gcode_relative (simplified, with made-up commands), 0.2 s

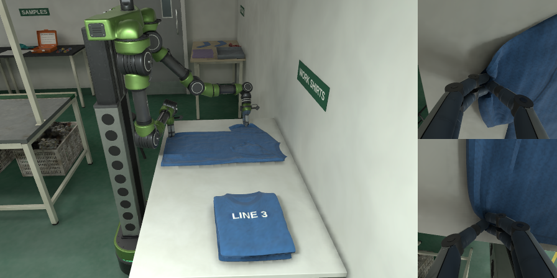R 147 192 18, 0 0 -100, 26 -97 0, 0, tips 0 -6 145, 12 5 146, -12 4 146. L 641 305 18, 1 0 -100, 0 -100 0, 0, tips 0 6 145, 12 -5 147, -12 -4 146. Base. Camera 373 -1507 927, 1 87 -49, 100 -2 -3

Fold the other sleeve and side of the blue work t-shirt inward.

T1 G91 G1 X-0.2 Y-3.0 Z4.1 A1.0 B0.7 C-0.5 S0.0
T2 G91 G1 X-0.6 Y-10.9 Z11.4 A1.1 B0.0 C0.0 S0.0
